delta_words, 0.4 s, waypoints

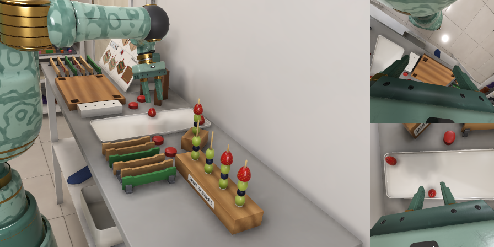R -72 463 1149, 23 93 -30, -77 -1 -64, 40. L -457 266 1143, 0 100 0, -74 0 67, 110. Base. Camera 548, 4 43 90, 100 -8 0

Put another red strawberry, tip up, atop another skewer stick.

R left 6 down 18 away 22 tipaway 1 cw 1 L near 1 B500500500
